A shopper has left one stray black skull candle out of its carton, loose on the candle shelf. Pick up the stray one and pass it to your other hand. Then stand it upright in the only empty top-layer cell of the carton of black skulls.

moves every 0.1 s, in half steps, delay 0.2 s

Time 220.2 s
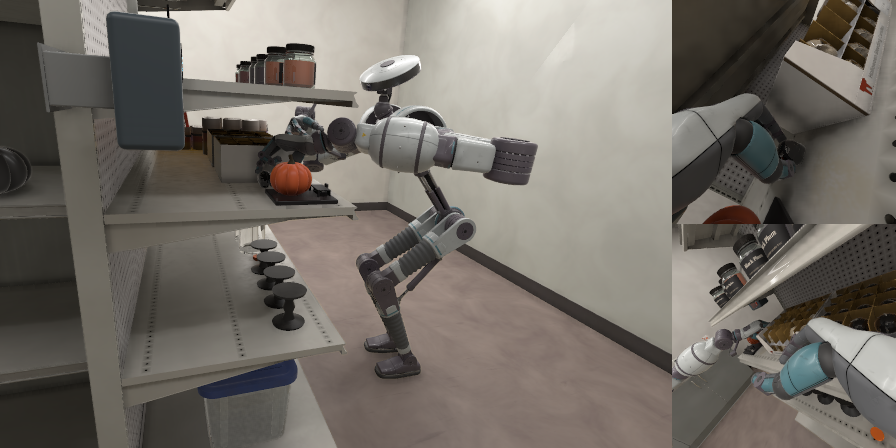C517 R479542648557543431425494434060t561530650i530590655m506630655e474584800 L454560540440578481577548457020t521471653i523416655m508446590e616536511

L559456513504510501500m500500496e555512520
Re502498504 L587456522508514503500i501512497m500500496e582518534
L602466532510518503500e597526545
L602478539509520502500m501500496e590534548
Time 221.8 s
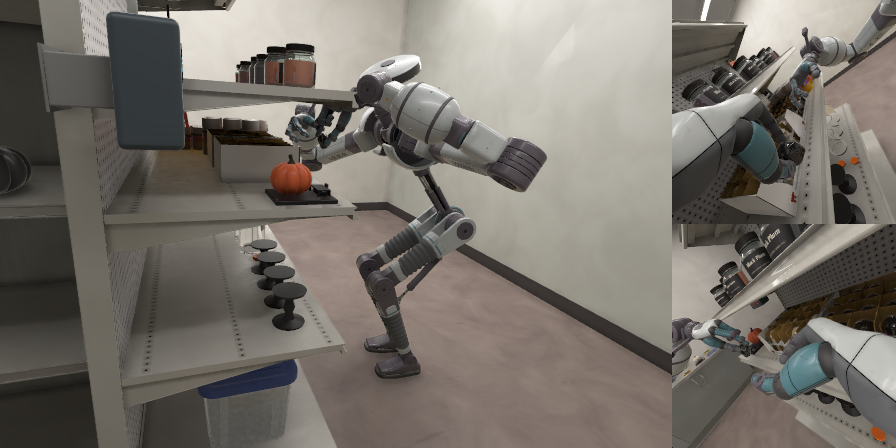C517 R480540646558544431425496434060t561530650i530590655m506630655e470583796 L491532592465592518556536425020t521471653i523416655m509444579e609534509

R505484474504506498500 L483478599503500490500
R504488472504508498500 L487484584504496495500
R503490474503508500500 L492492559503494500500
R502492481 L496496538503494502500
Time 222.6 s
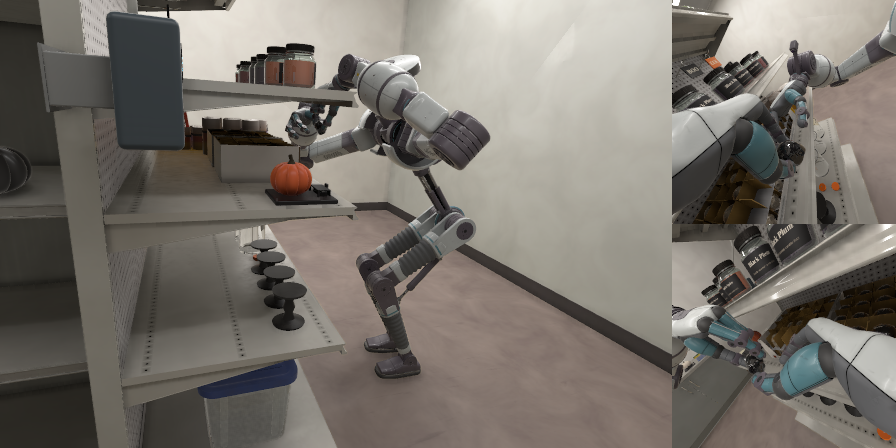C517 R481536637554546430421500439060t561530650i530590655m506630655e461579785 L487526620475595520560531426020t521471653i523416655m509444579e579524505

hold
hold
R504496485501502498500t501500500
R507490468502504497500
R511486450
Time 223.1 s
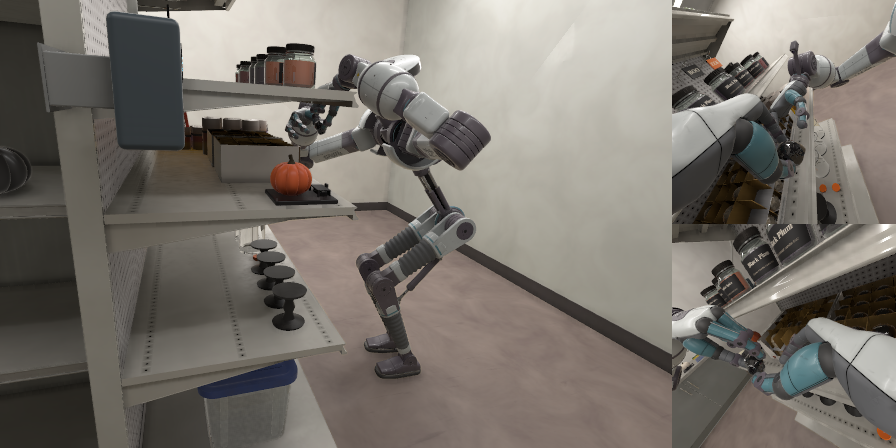C517 R481536636554546430421500439060t561530650i530590655m506630655e460579783 L487526620475595520560531426020t521471653i523416655m509444579e579524505

R510488445501504498500
R509490453 Lt502487498m500500499
R506492469
R504496485t501500499
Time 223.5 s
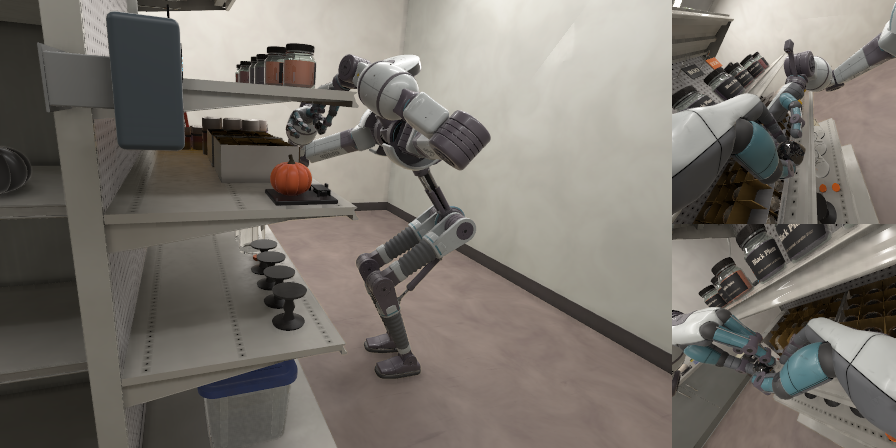C517 R483533626553546429419503441060t562530650i530590655m506630655e453577771 L487526620475595520560531426020t521471653i523416655m509444579e579524505

R501498496
hold
Rt501500500
Rt496500501i500496500
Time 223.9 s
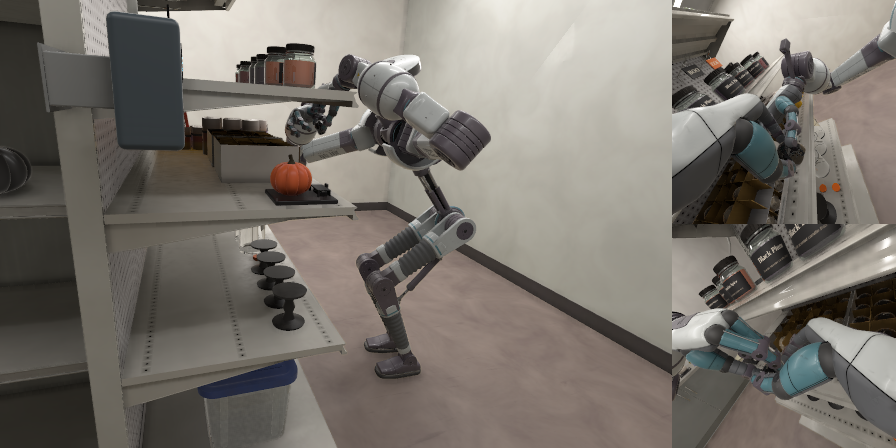C517 R483533624553546429419502442060t563529649i530590655m506630655e452577768 L487526620475595520560531426020t522471654i523416655m509444578e579524505

R500500500t495505501i502497501
Ri502493499
Rt496509500i501493499
Rt498508500i500493499
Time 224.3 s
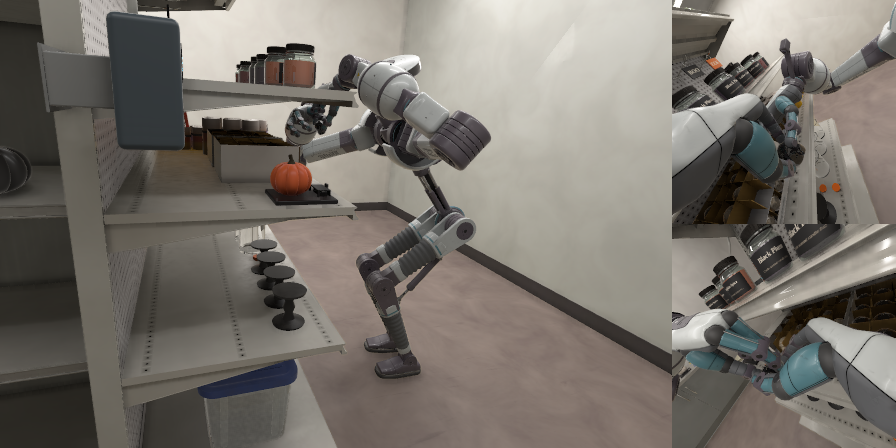C517 R483533624553546429419502442058t560530650i531587655m506630655e452577768 L487526620475595520560531426020t522471654i523416655m509444578e579525505

Rt500507499i500493498
Ri500493498
Ri500493498
Rt499505499i499493498
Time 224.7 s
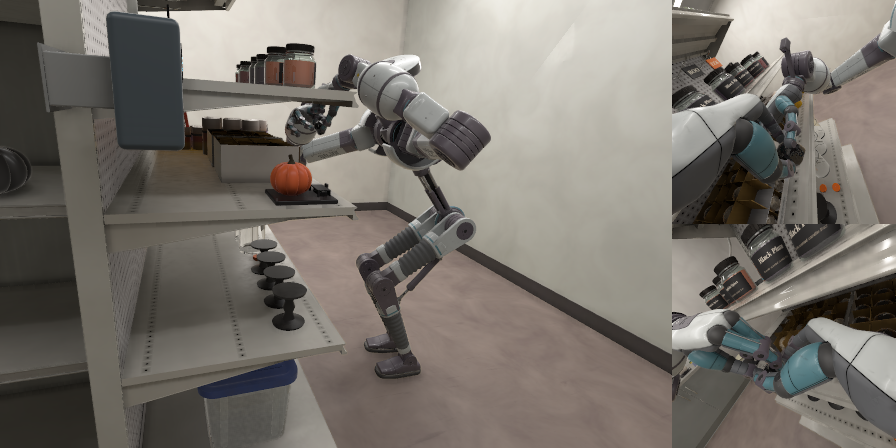C517 R483533624553546429419502442050t560534650i531579653m506630655e452577768 L487526620475595520560531426020t521471654i523416655m509444578e579525505

Rt499505499
hold
Rt498504500
Ri500497499
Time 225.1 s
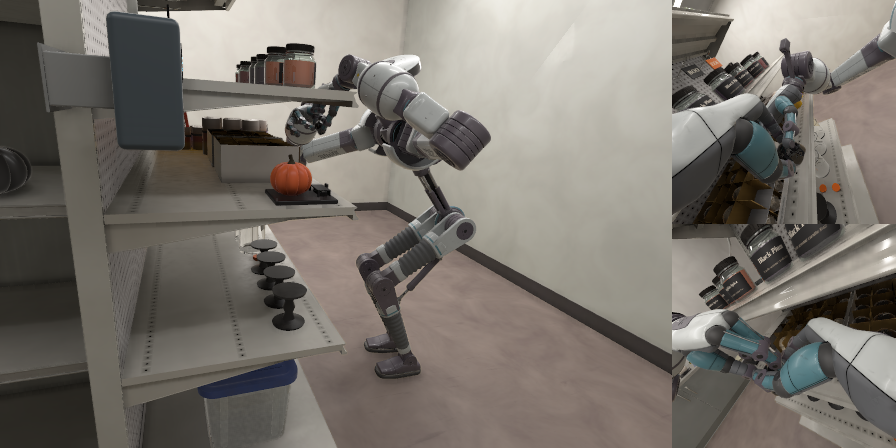C517 R483533624553546429419502442048t562534649i531575652m506630655e452577768 L487526620475595520560531426020t521471654i523416655m509444578e579525505

Lt502490498i501508498
Lt500497499i500503499
Lt500501500i500499500
hold
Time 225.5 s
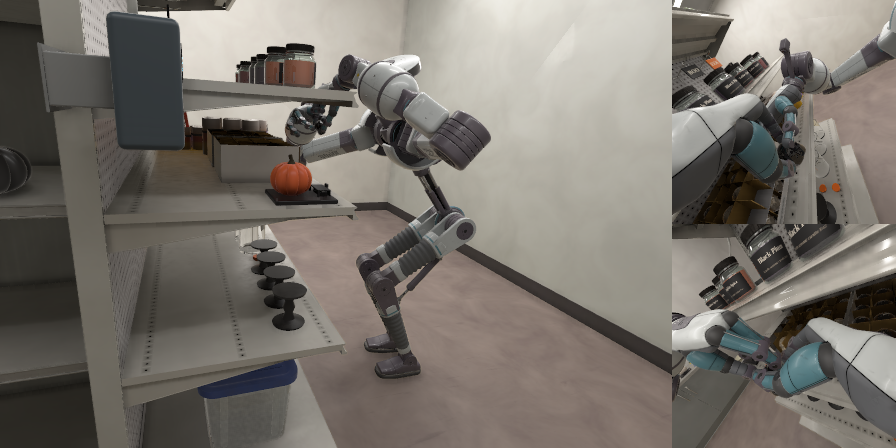C517 R483533624553546429419502442048t562534649i531575652m506630655e452577768 L487526620475595520560531426021t521472653i523416655m509444578e579525505

Lt500501500i500499500
Rt499503500 L500500500i500499500
Lt500503500i499497500
Lt500506500i499493500m500501504
Rt500503499 Lt500508500i499490500m500501507
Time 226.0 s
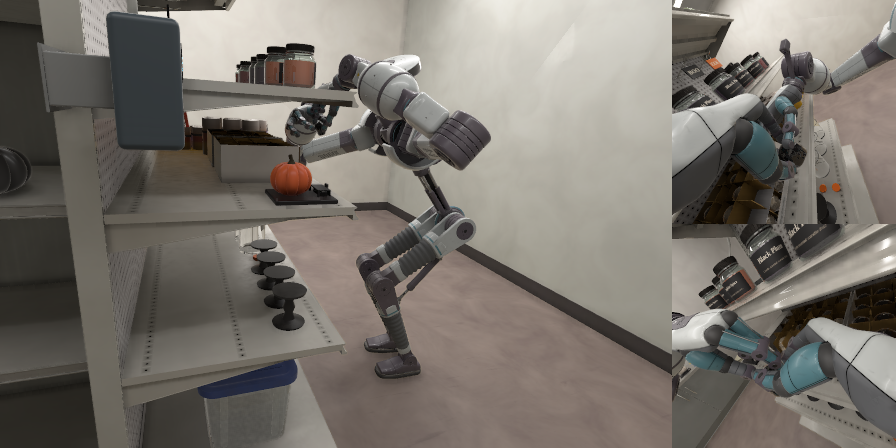C517 R483533624553546429419502442046t562535650i531574652m506630655e452577768 L487526620475595520560531426024t521474654i523414655m509444578e579524505

Lt500509500i499489500m500500507
Rt500501500i500499500 Lt500507500i499491500m500500508
Li500494500m499500507
Lm499500506
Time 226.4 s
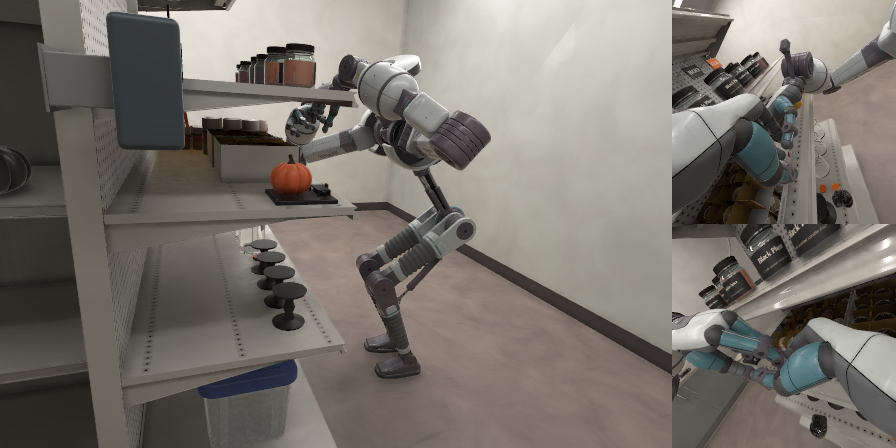C517 R483533624553546429419502442042t561538649i531572651m506630655e452577768 L487526620475595520560531426038t521482654i521403655m509445585e579524505

hold
Lm500500502
hold
L500498500
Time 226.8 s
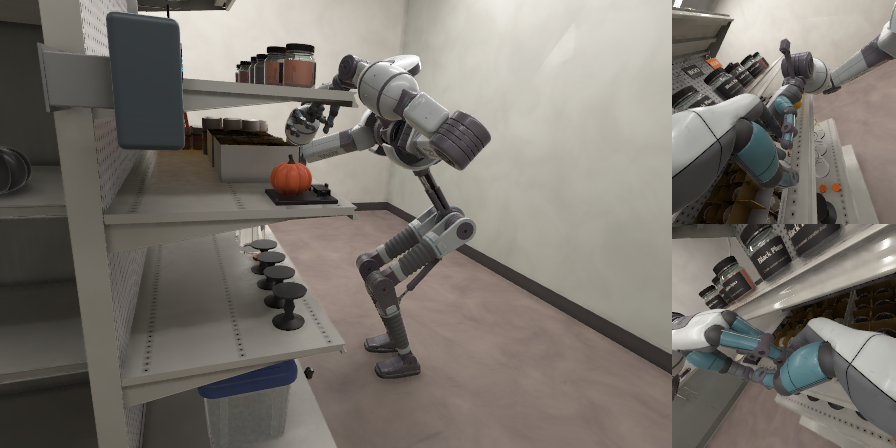C517 R483533624553546429419502442042t561538649i531571652m506630655e452577768 L487526620475595520560531426043t521485654i521399655m508445592e579524505

L501488496
L500474490
L501456483
R498500499 L504446475
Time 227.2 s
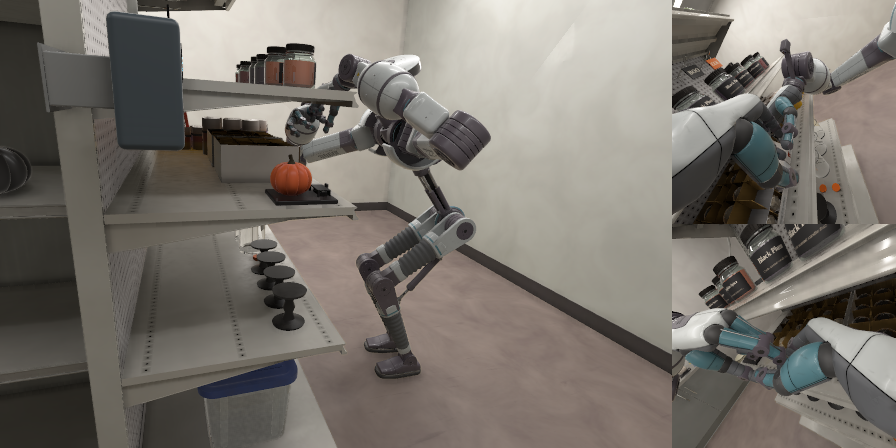C517 R483533624553546429419502442042t561538649i531571652m506630655e452577768 L487524620475595520560531426043t521486654i521399655m508446593e579524505

R491498498500506503500 L517454465504500508500
R480496497499514507500 L529466454508502516500
R466492498499524512500 L539480444511502524500
R451492505499530514500 L541488441512502527500e639548517
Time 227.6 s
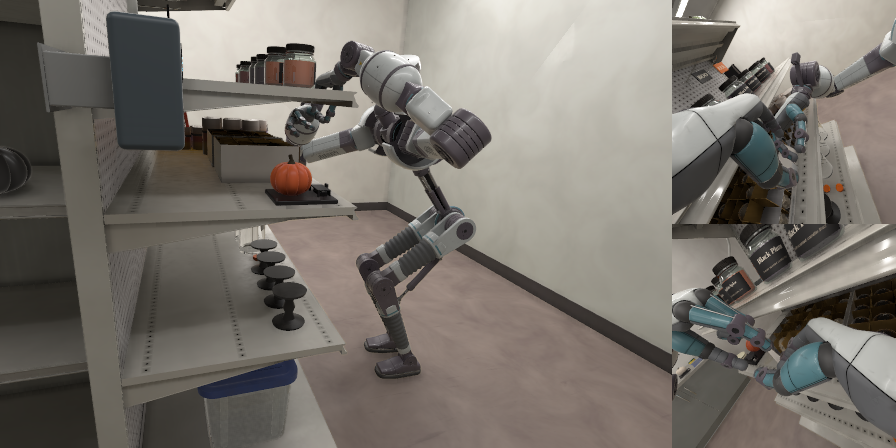C517 R481533623550547427417501444042t561538649i531571652m506630655e452576768 L489515614472593522558535427043t521486654i521399655m508446593e587526506

R433496514499532517500e501484518 L541492441513502528500e637556529
R422500522501532518500 L536492444512502527500e624556536
R414502532500532520500 L530494455511502521500e592548534
R412504538497532520500 L523498467508502516500
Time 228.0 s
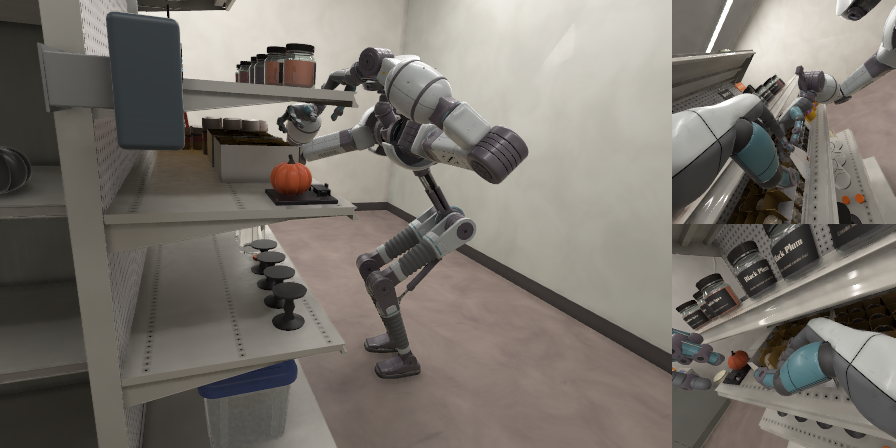C517 R469532625529550419408492462042t561538649i531571652m506630655e452574771 L497512603454584530548552429043t521486654i521399655m508446593e615537511

R412504541497532520500 L512500481
R417502541496532522500 L502500494
R422498538494530523500e519516528
R427496534494530523500e517518521
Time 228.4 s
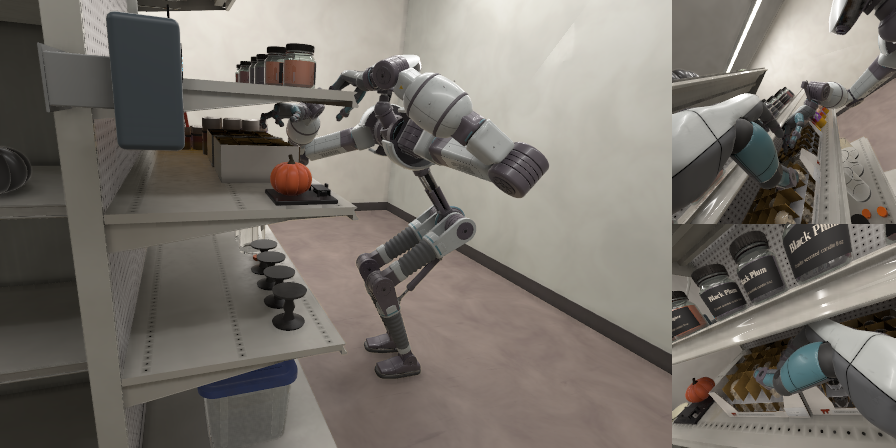C517 R450532632503551414404478483042t561538649i531571652m506630654e456576778 L501511597447577534542560432043t521486654i521399655m508446593e624542515

R433496534494530523500e516522512
R435496531494530523500e515526507
R437498529497530523500e511524499
R436498526498530522500e506522492
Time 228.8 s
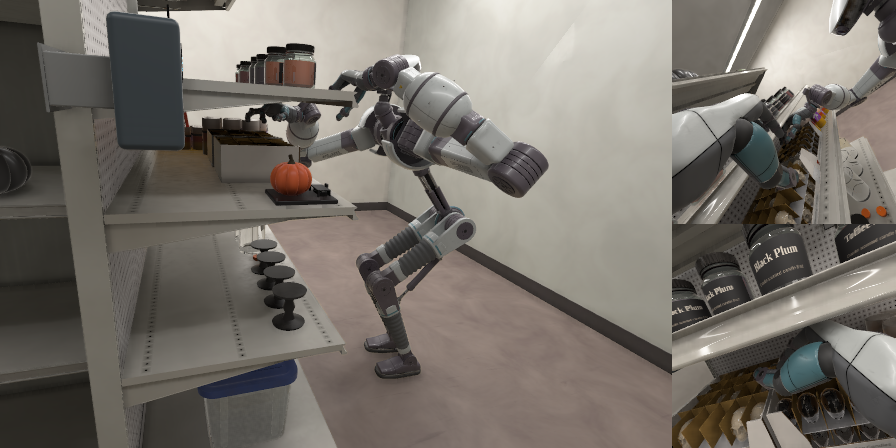C517 R434531639477546414408462504042t561538649i531571652m506630654e459580781 L500511597447578534542559431043t521486654i521399655m508446593e623542514

R435500525501532521500e503520487
R430500524502532520500e498516483
R423500524508534516500e490506477
R417504521510534513500e485498473
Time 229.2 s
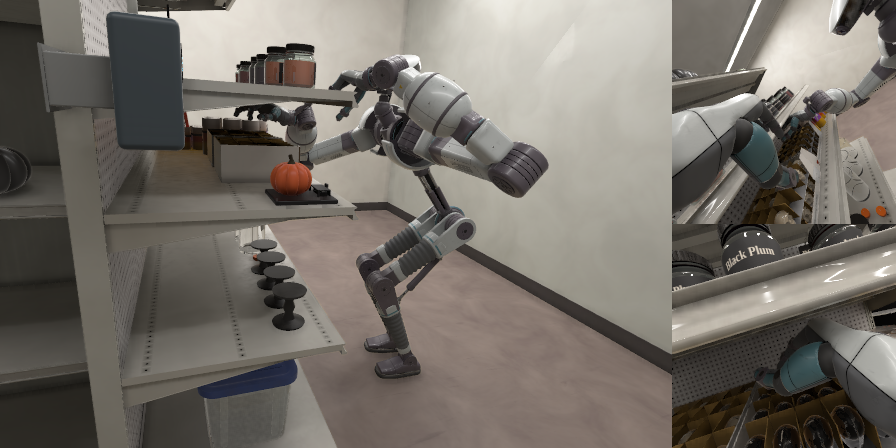C517 R420530645453540422418448523042t561538649i531571652m506630654e460583780 L500510597447578534542559431043t521486654i521399655m508446593e623541515

R414502519512532507500e479488471
R415504517514530501500e477482471
R422502515514526498500e477478471
R435500512512520497500e481478475
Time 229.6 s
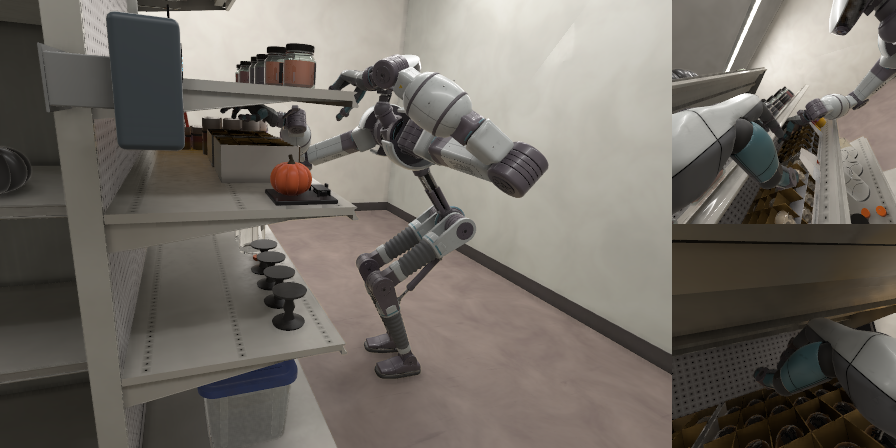C517 R401531650434541438428441537042t561538649i531571652m506630654e456581774 L500511597447578534542559431043t521486654i521399655m508446593e623542514

R451500510510514497500e485482483
R469500507507510498500
R486502502
hold
